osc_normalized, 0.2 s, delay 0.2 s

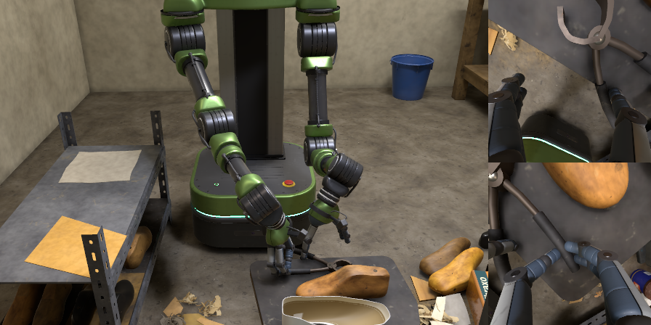R 677 89 289, 19 14 -97, 88 -47 10, 11, tips 0 -21 144, 12 1 143, -12 13 145. L 580 208 295, -1 6 -100, 49 -87 -6, 126, tips 0 71 147, 12 -74 147, -12 -74 147. Camera 1694 23 1129, -89 -3 -45, -2 100 -2

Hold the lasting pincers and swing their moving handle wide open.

[0.001, -0.002, 0.000, 0.000, 0.000, 0.000, 1.00, 0.000, 0.000, 0.000, 0.000, 0.000, 0.000, 0.000, 0.000, 0.000, -0.071, 0.067, -0.020, 0.000, 0.000, 0.000, -1.00, 0.000, 0.008, -0.001, 0.000, 0.000, 0.000, 0.000, 0.000, 0.000]
